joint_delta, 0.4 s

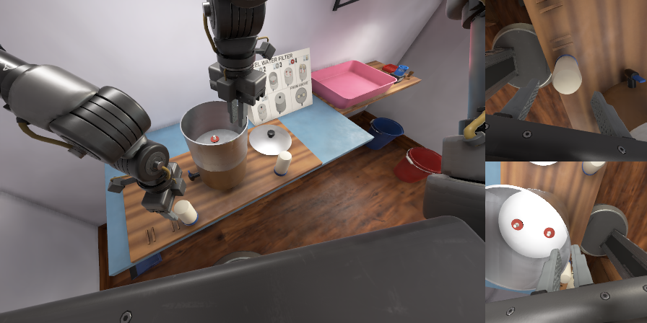R joints 133 10 -106 107 -69 38 54, 446 -64 341, 1 0 -100, -71 -70 -1, 16. L joints 119 14 -115 143 -58 5 112, 332 134 170, 0 0 -100, 98 -22 0, 75. Torso joints 720. Base. Camera 122 -15 607, 58 -11 -81, -19 -98 0

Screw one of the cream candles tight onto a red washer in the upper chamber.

R480507503523500478553500 L497504500500501497497500 B500500500
